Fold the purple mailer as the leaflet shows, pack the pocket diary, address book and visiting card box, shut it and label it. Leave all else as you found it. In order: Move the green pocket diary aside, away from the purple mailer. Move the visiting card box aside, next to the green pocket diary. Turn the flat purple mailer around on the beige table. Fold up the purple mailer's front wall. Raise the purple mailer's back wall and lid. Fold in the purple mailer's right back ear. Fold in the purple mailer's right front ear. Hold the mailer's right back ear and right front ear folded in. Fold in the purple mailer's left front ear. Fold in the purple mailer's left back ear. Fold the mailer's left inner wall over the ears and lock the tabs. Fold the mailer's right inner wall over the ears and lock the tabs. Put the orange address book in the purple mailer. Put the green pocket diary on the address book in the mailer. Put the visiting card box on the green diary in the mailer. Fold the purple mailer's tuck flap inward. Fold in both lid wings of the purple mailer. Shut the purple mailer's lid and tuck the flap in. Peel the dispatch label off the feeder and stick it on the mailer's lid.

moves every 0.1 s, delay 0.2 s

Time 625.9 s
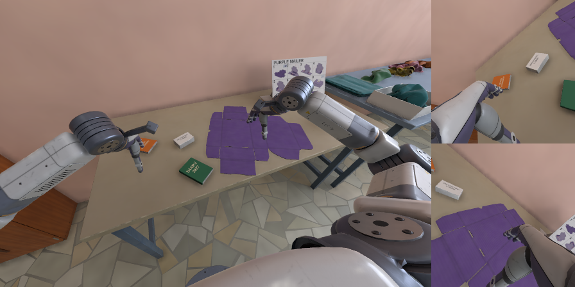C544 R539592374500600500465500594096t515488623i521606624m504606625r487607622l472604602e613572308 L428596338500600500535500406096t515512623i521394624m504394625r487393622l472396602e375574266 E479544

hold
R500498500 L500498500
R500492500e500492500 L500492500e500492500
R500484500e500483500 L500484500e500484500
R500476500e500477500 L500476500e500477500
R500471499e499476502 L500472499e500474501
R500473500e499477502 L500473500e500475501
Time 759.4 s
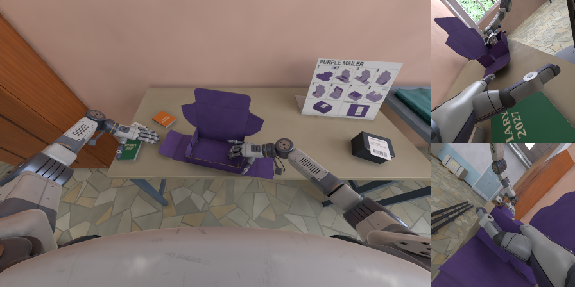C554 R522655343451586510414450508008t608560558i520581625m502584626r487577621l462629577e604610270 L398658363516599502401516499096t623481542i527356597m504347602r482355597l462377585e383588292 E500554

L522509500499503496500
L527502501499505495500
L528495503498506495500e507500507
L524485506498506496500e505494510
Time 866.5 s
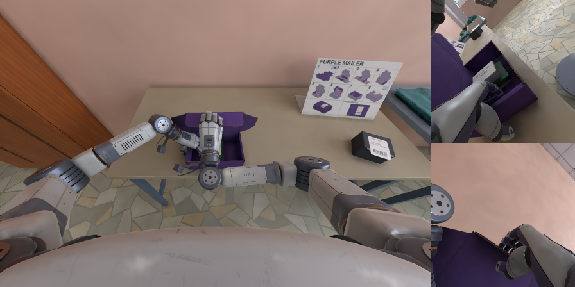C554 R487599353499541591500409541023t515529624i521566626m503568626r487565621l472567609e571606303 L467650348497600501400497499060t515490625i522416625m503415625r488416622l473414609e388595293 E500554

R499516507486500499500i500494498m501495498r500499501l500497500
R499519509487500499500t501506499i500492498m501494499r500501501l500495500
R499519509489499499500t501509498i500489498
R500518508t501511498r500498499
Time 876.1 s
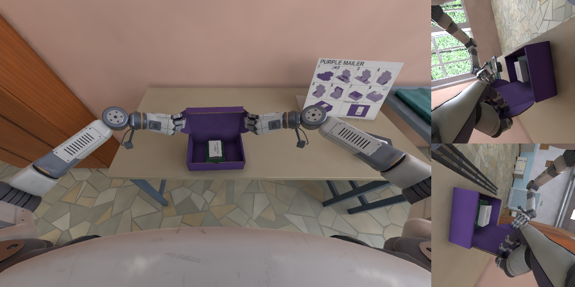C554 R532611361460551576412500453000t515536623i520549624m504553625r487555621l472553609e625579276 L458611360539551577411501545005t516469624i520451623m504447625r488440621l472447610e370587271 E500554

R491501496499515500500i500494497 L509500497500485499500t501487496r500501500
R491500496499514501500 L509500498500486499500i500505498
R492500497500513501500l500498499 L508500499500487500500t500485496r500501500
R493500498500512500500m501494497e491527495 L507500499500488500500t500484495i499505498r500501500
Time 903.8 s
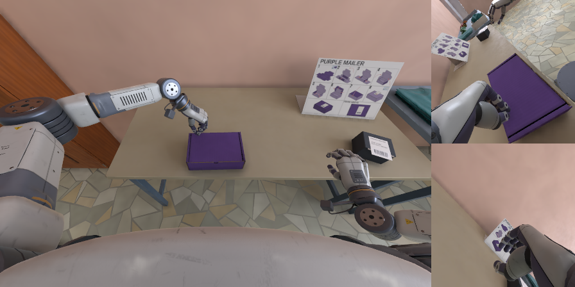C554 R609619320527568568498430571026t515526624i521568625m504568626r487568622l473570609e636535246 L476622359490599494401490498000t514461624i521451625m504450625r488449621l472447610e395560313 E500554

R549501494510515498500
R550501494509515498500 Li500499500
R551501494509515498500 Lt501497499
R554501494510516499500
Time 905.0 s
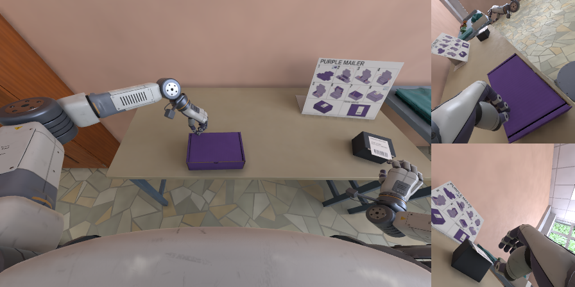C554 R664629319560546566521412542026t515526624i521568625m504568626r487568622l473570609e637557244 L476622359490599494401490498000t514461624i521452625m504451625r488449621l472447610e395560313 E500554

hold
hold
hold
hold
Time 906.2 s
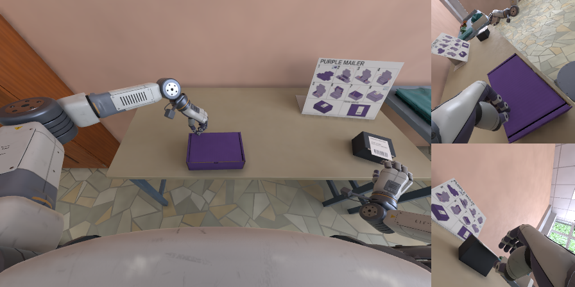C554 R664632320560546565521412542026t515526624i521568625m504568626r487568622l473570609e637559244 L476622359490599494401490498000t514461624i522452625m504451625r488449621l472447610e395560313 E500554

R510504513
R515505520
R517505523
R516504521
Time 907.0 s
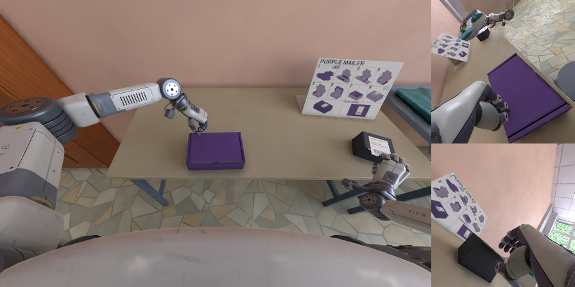C554 R672634331560546565521412542026t515526624i521568625m504568626r487568622l473570609e636566245 L476622359490599494401490498000t514461624i521452625m504451625r488449621l472447610e395560313 E500554

R505501507
R501500502
hold
hold
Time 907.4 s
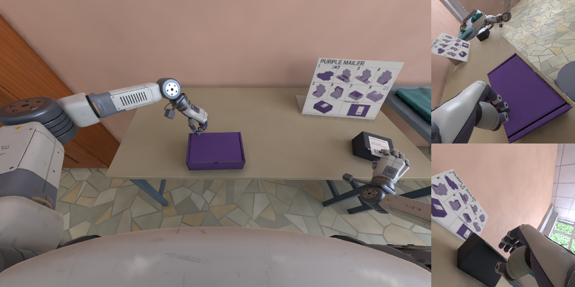C554 R675635335560546565521412542026t515526624i521568625m504568626r487568622l473570609e635569246 L476622359490599494401490498000t514461624i521452625m504451625r488449621l472447610e395560313 E500554

Rt500504500i500495500m500495500r500495500l500495500
Rt500505500m500494500
Ri500495500m500494500r500495500l500495500
Rt500504500i500494500m500494500r500495500l500494500
Rt500503500i500495500m500494500r500495500
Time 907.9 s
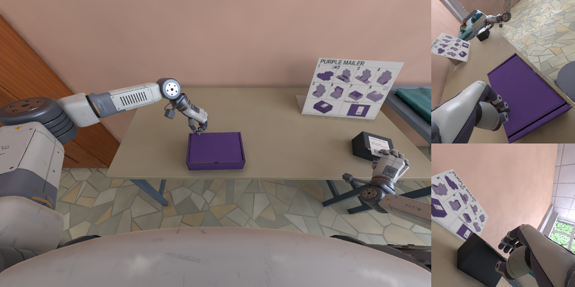C554 R675635335560546565521412542018t515530624i521563626m504563626r487564622l473566609e635569246 L476622359490599494401490498000t514461624i521452625m504451625r488449621l472447610e395560313 E500554

Rt500504500i500494500m500494500r500495500l500494500
Rt500504500i500494500m500494500r500495500l500494500
Rt500504500i500494500m500494500r500495500l500494500
Rt500504500i500499499r500495500l500494500
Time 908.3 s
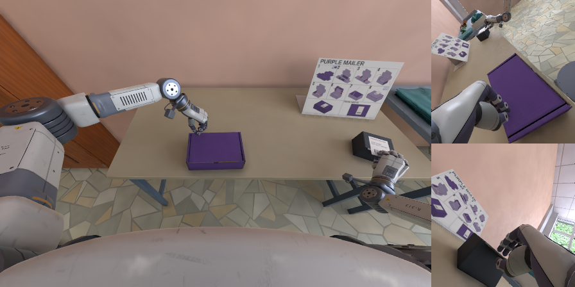C554 R675635335560546565521412542007t515534624i521557626m504556626r487558622l473560610e635568246 L476622359490599494401490498000t514461624i521452625m504451625r488449621l472447610e395560313 E500554

Rt500504500m500499499r500495500
Rt500504500
hold
Rt500504498i500497499m500495498r500496500l500497500
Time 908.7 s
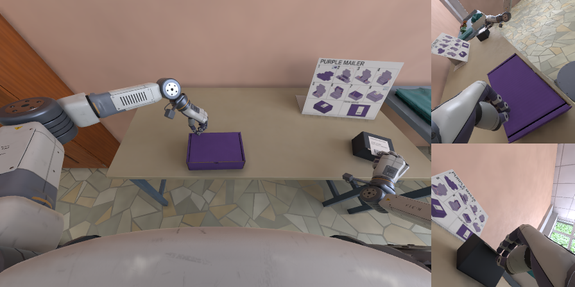C554 R675635335560546565521412542001t515538625i521556625m504553626r487552622l473553610e635568246 L476622359490599494401490498000t514461624i521452625m504451625r488449621l472447610e395560313 E500554

Rt500509496i499493498m501493498
Rt501514494i499491497m501492497
Rm501493497
R500498500i500494498
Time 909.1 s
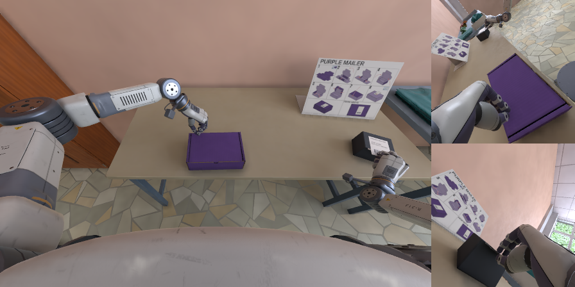C554 R676635335560546565521412542000t516539624i521554625m504553626r487548622l473550610e635568246 L476622359490599494401490498000t514461624i521452625m504451625r488449621l472447610e395560313 E500554

R501493501
R501488502r501499499
R502485504
R502485504
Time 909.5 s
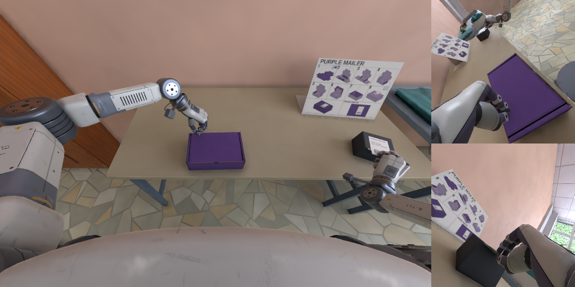C554 R676633335560546565521412542000t516540624i521553625m504552626r487548622l473550610e636566246 L476622359490599494401490498000t514461624i521452625m504451625r488449621l472447610e395560313 E500554

R502484504
R502483503
R502479503501500500500 Lt501496499
R500475501
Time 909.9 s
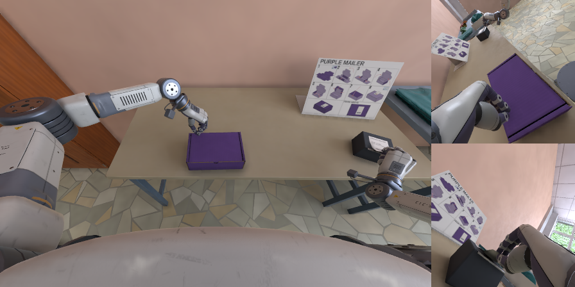C554 R676627337560546565521412542000t515541623i521552624m504552626r488547621l473550610e636561246 L476622359490599494401490498000t514461624i521452625m504451625r488449621l472447610e395560313 E500554

R500473500t501508497m500496498
R499474498t500506498i499496498
R499476497
R499482497
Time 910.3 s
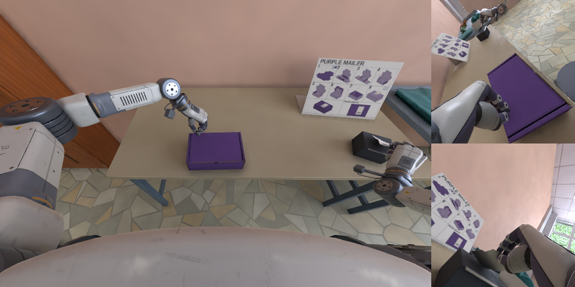C554 R676617337560545566521412541000t516542623i521553625m504551625r488547621l473550610e637552245 L476622359490599494401490498000t514461624i521452625m504451625r488449621l472447610e395560313 E500554

R499490498i500495498
hold
hold
hold
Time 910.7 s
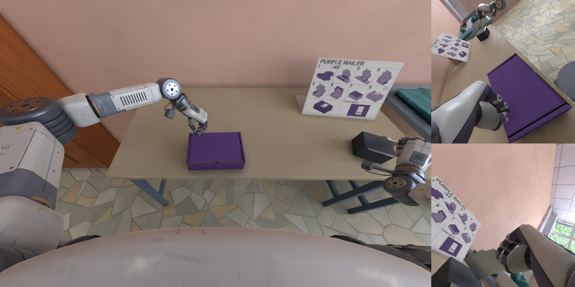C554 R676611336560545566521412542000t515542623i521554625m504551625r488547621l473550610e637547244 L476622359490599494401490498000t514461624i521451625m504451625r488449621l472447610e395560313 E500554

R486500501500498499500 L505505500
R471499501500497499500 L509509500
R461499502500497499500 L508508500
R458499502500497499500 L504503500
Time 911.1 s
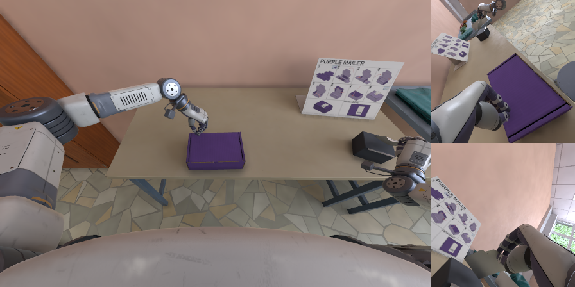C554 R673611336560545567520411542000t515542623i521554625m504551625r488547621l473550610e637546244 L477623359490599494401490498000t514461624i521451625m504451625r488449621l472447610e396561314 E500554

R452500502499495499500
R447499502499494499500
R442499502500494499500
R442499502500495498500t501509497i499494498
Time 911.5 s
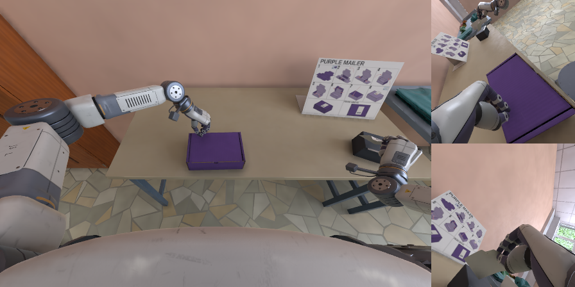C554 R655611337557545569517412544000t515542623i521554625m504551625r488547621l473550610e637547244 L479625359490599494401490498000t514461624i521451625m504451625r488449621l472447610e397561314 E500554

R441500502500495498500t501510496i499493497
R442499503500494498500t501511496m500496498
R442499503500494499500t501508497
R442499503500494499500t501510497
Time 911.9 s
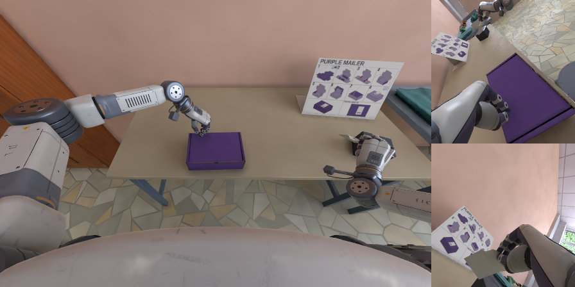C554 R632610338553544573512411545000t516542623i521554625m504551625r488547621l473550610e637553245 L479625359490599494401490498000t514461624i521451625m504451625r488449621l472447610e397561314 E500554

R441500502500494499500t501508497i500494498
R442499502500494499500t501507498
R442499502500494499500m501497498
R442500503500494498500t501506498i499495498
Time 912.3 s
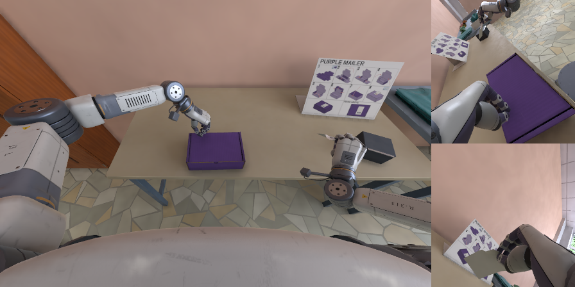C554 R609610339548543576507411546000t516542623i521554625m504551625r488547621l473550610e636566246 L479625359490599494401490498000t514461624i521451625m504451625r488449621l472447610e397561314 E500554

R442500502500494498500i499495498
R441500502500494498500m500497499
R441499502500494499500
R441500503499494499500
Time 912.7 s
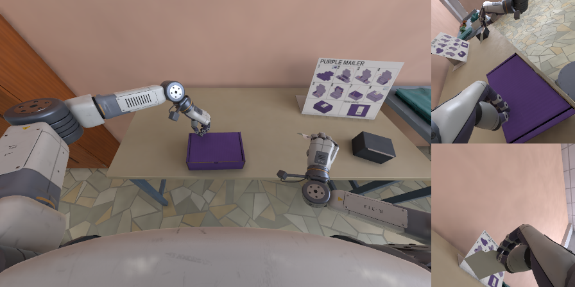C554 R586610340543542580501411546000t516542623i521554625m504551625r488547621l473550610e630584249 L479625359490599494401490498000t514460624i521451625m504451625r488449621l472447610e397561314 E500554

R442500503499494499500e472540516
R442499502500494498500e469538518
R442499502500494498500e466537518
R441500502500494499500e463537517
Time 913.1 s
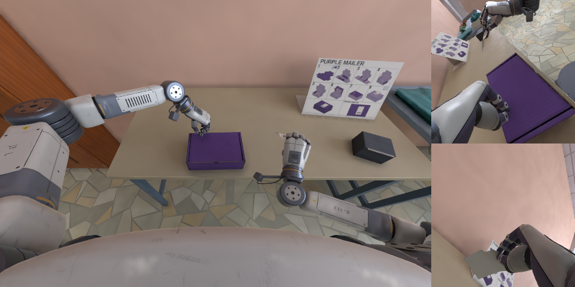C554 R562610341538542582496412547000t516542623i521554625m504551626r488547621l473550610e618601255 L479625359490599494401490498000t514460624i521451625m504451625r488449621l472447610e397561314 E500554

R441500503500494499500e460533518
R442500502500494499500e459530518
R442500502499494499500e458527517
R442500502499494499500e456524517
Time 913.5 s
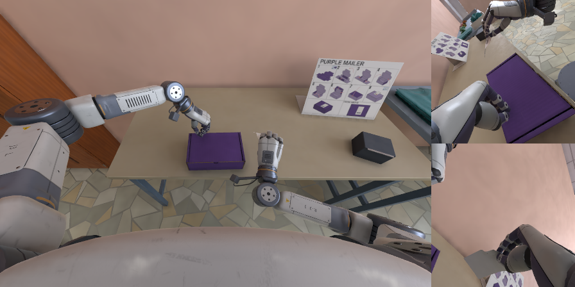C554 R539610342533541585491412546000t516542623i521554625m504551626r488547621l473550610e603615262 L479625359490599494401490498000t514460624i521451625m504451625r488449621l472447610e397561314 E500554

R442499503500494498500e455520517 Li500499500
R442500502500494498500e455516516
R446500502500494499500e457513515
R453502502500495499500e463509512
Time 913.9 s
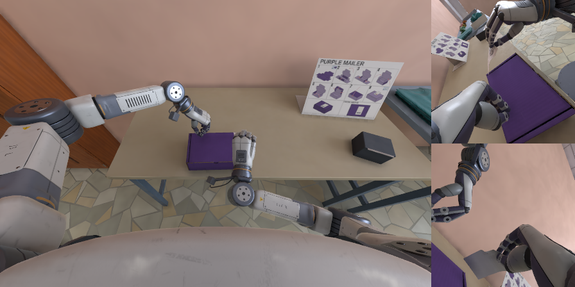C554 R516609343527541587485412546000t516542623i521554625m504551626r488547621l473550610e585623269 L479625359490599494401490498000t514460624i521451625m504451625r488449621l472447610e397561314 E500554

R470512501i499494498
R488522500t500506498 L500500500
R499527496502499500500
R501524492505499500500
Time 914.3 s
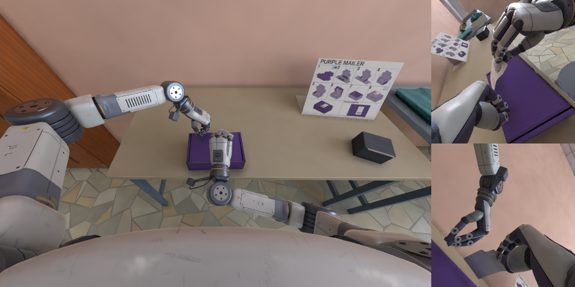C554 R500612343523541588482413545000t516542623i521554625m504551626r488547621l473550610e574626271 L479625359490599494401490498000t514461624i521452625m504451625r488449621l472447610e397561314 E500554

R501523488507500500500
R500524486507500501500
R500523488503500501500
R501519492499500500500e501501495
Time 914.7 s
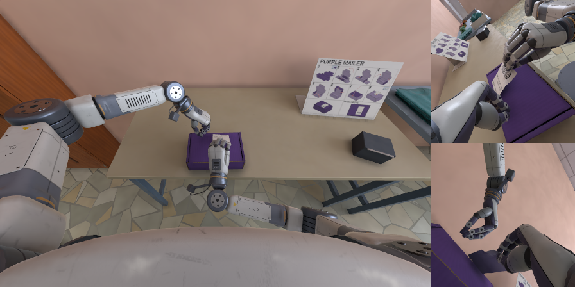C554 R500621340523535591481410539000t515541624i520553625m504551626r488547621l473550610e575627267 L479625359490599494401490498000t514461624i521452625m504451625r488449621l472447610e397561314 E500554

R501511496497500500500e501500499
hold
R500501500 Li501498500
hold
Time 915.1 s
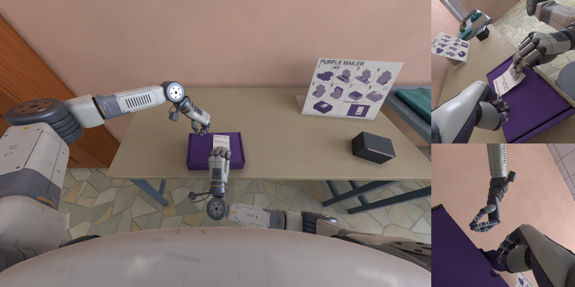C554 R500628337522535591482410539000t515541624i520553625m504551626r488547621l473550610e575627266 L479625359490599494401490498000t514461624i521452625m504451625r488449621l472447610e397561314 E500554

hold
R500500499500499500500 L510501499i500498500
R499500498500498500500 L521503498
R499500497500497500500 L530505497
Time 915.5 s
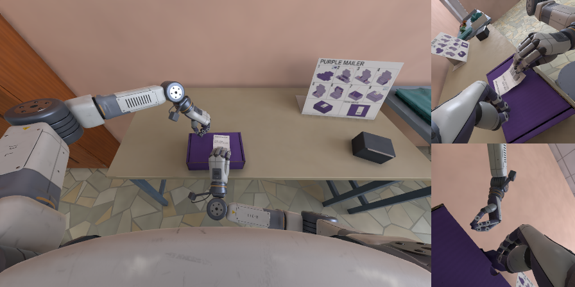C554 R500628337522535591482410539000t515541624i520553625m504551626r488547621l473550610e576627266 L479625359490599494401490498000t514461624i522452625m504451625r488449621l472447610e398561314 E500554

R499500497500497500500 L531506498
R499500497500497500500 L529505498e521500510
R499500497500497500500 L524504498
R499500498500497500500 L515502498
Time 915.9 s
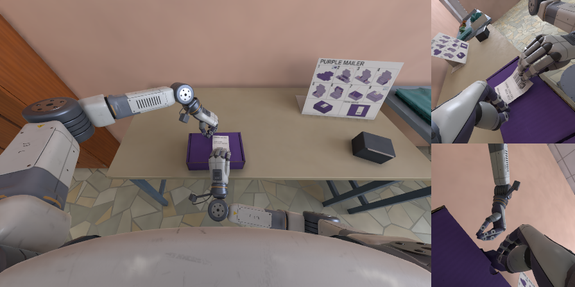C554 R499628336519535592480410539000t515541624i520553625m504551626r488547621l473550610e577627265 L490627358490599494401490498000t514461624i522452625m504451625r488449621l472447610e405563318 E500554

R499500498 L506501499501500500500
R499500498500499500500
hold
R500500500
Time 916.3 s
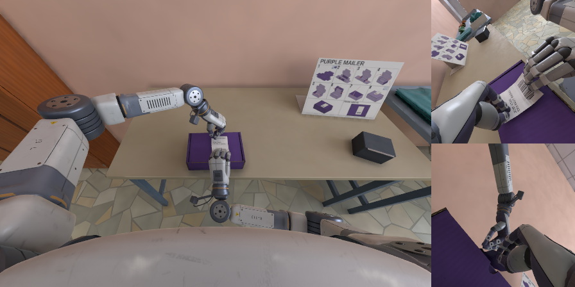C554 R499628335516535592479410538000t515541624i520553625m504551626r488547621l473550610e578626265 L495628358490599495401489498000t514461624i522452625m504451625r488449621l472447610e408562320 E500554

hold
hold
L506503499
L512507499
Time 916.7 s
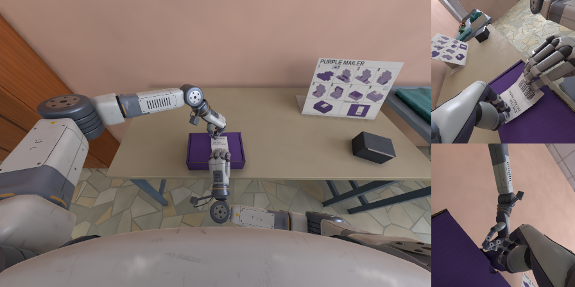C554 R499628335516535592479410538000t515541624i520553625m504551626r488547621l473550610e579626265 L495628358490599495401490498000t514461624i522452625m504451625r488449621l472447610e408562320 E500554

L512512499
L507514500
L502511500
hold
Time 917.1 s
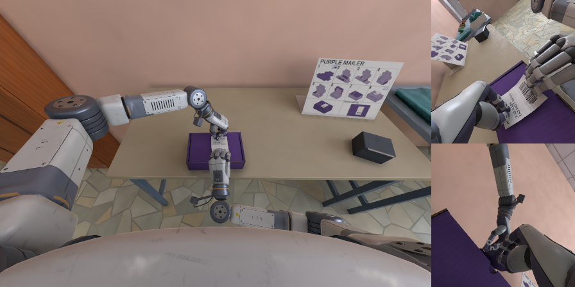C554 R499628335516535592479410538000t515541624i520553625m504551626r488547621l473550610e579626265 L498631357490599495401489498000t514461624i522452625m504451625r488449621l472447610e412565320 E500554

Lt501490496i500501499m500499500
Lt503477490i499508496m500503499
Lt505465482i498515492m501506497
Rt500504499i500497499m500498499 Lt506466482i498515492
